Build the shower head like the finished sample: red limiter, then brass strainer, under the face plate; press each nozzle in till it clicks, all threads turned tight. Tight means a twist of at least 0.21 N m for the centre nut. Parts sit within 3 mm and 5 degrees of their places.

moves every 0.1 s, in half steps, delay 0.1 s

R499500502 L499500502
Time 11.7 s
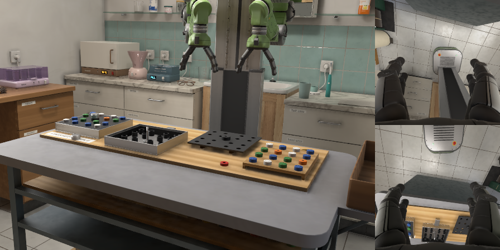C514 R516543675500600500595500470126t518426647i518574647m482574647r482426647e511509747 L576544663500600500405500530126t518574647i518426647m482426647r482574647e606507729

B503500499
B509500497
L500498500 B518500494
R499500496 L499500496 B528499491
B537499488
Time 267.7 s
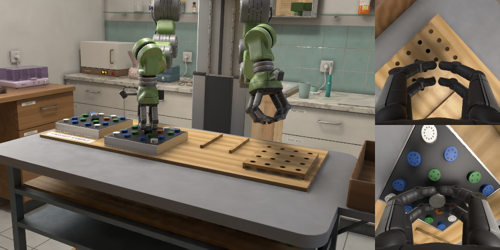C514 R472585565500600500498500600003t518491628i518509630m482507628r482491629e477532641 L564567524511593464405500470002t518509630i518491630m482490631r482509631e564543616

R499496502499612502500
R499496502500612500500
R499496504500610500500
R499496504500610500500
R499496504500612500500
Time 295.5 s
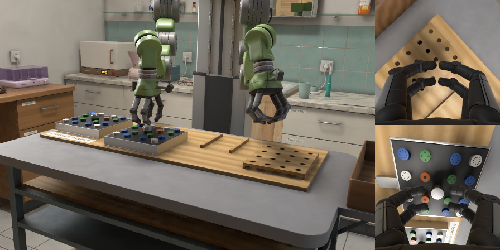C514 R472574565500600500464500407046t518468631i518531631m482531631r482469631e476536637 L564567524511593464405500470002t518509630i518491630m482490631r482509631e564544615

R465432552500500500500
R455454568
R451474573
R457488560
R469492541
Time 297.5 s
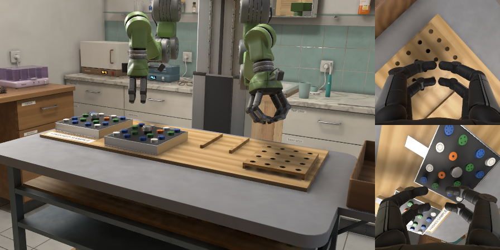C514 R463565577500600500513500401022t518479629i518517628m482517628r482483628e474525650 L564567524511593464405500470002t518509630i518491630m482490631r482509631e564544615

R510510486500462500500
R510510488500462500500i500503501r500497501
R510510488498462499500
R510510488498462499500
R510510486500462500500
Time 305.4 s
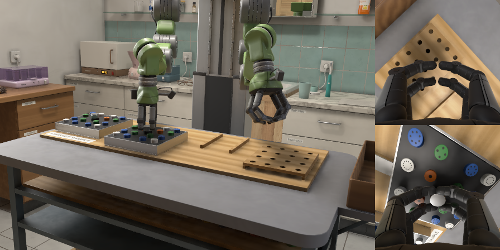C514 R472585565499600500496500400000t519490630i518506629m482511630r482493630e477534641 L564567524511593464405500470002t518509630i518491630m482490631r482509631e564544615

R499498504501538498500
R499498504499522498500
hold
hold
R499498504501506498500
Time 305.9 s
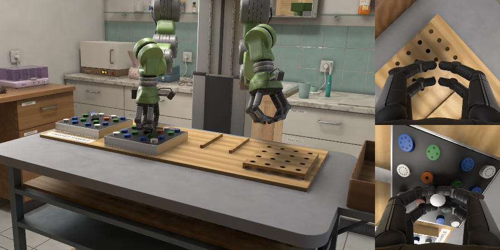C514 R472585565499600500485500401000t519490630i518506629m482511630r482493630e477534641 L564567524511593464405500470002t518509630i518491630m482490631r482509631e564544615

R499498504501500498500i500502501m500499500
R499498504499500498500t499500500i500500501r501500500
Rt500499500i500501500m500501500
Rt500498500m500502500r500499500
Rt500497500i500502500m500502500r500498500
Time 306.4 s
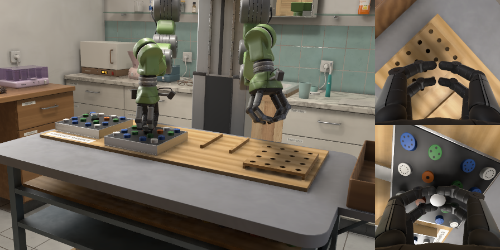C514 R472585565500600500488500401001t518489630i518506629m482512630r482493630e477534642 L564567524511593464405500470002t518509630i518491630m482490631r482509631e564544615

Rt500497500i500503500m500503500r500496500
R499496502t500495500i500509501m500506500r500490501
Rt500493500i500515502m500510500r500484501
Ri500518503m500507500r500482501
Ri500520504m500502500r500481502
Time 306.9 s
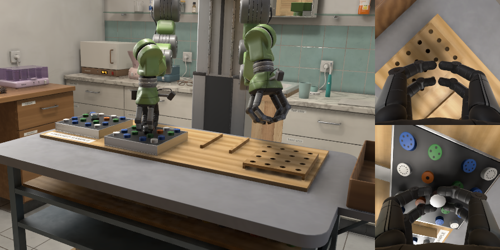C514 R472585565500600500488500401018t518481630i518515629m482521630r482483629e477534642 L564567524511593464405500470002t518509630i518491630m482490631r482509631e564544615

R499496504500504500500i500510502r500493501
Ri500500501m500499500r500502501
Ri500496500r500505500
Rt500500501i500496500r500504500
Ri500497500
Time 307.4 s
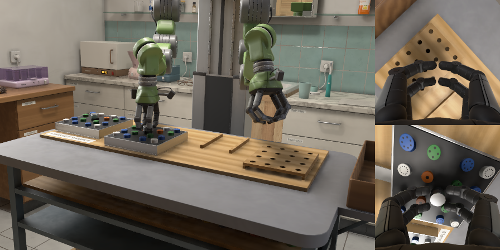C514 R472584565500600500486500401025t518480630i518522631m482520630r482479630e477534641 L564567524511593464405500470002t518509630i518491630m482490631r482509631e564544615

hold
hold
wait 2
R499478502t500494500i500506500m500506500r500494500
R499454504t500488500i500512500m500512500r500489500e499472496 Le499502498
R498428506t500488501i500512501m500512501r500488501
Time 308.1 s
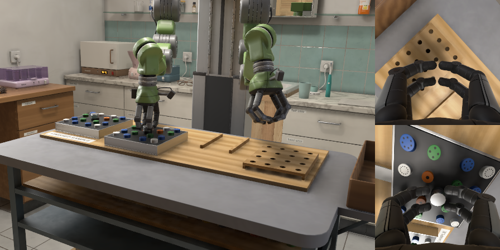C514 R472581565500600500486500401030t518477631i518523631m482523630r482477631e477532641 L564567524511593464405500470002t518509630i518491630m482490631r482509631e564545615

R495416511
R481418530r500496501
R466432550m500501501
R455456568
R449478572
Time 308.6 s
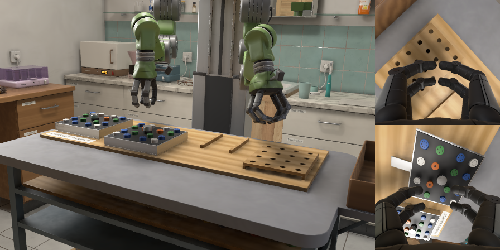C514 R467563572500600499486499401050t518467632i518533632m482533632r482467632e474524647 L564567524511593464405500470002t518509630i518491630m482490631r482509631e564545615

R456490562
R470494545
R484498525
hold
R499500504
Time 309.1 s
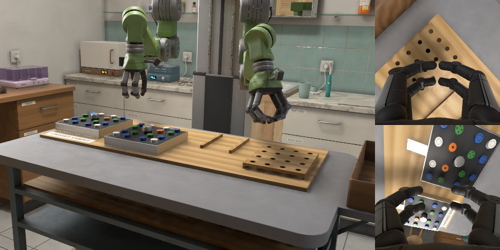C514 R459560583500600499486499401050t518467632i518533632m482533632r482467632e472524655 L564567524511593464405500470002t518509630i518491630m482490631r482509631e564545615

hold
Lt500504500i500497500m500498500r500503500
Lt500509500i500491500m500492500r500509500
Lt500514501i500486500m500487500r500514500
Lt500516501i500483500m500483500r500517500
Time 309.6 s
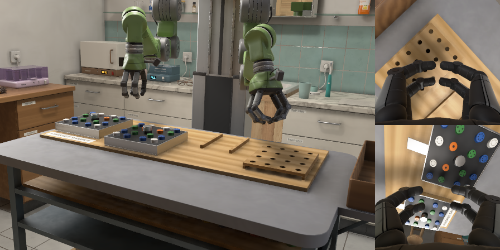C514 R459560583500600500486500401050t518467632i518533632m482533632r482467632e472523655 L564567524511593464405500470014t518515630i518486630m482486631r482514631e564545615

Lt500515501i500484501m500484501r500516501
hold
Li500494501
hold
hold
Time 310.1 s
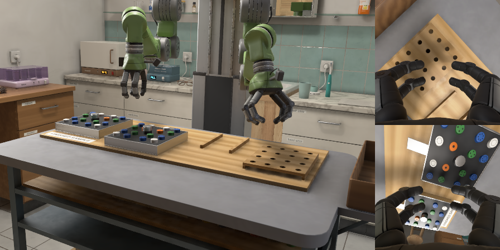C514 R459560583500600500486500401050t518467632i518533632m482533632r482467632e472523655 L564567524511593464405500470049t518533632i518468632m482468632r482532632e564545615

hold
hold
hold
hold
hold
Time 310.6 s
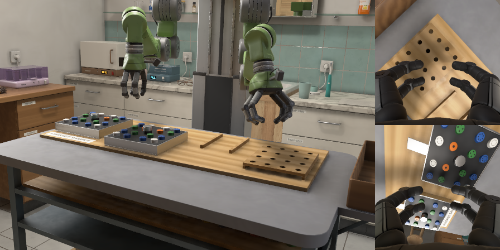C514 R459560583500600500486500401050t518467632i518533632m482533632r482467632e472523655 L564567524511593464405500470050t518533632i518467632m482468632r482533632e564545615

hold
hold
hold
hold
hold
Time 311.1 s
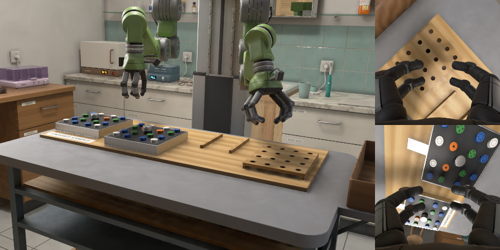C514 R459560583500600500486500401050t518467632i518533632m482533632r482467632e472523655 L564567524511593464405500470050t518533632i518467632m482468632r482533632e564545615

done
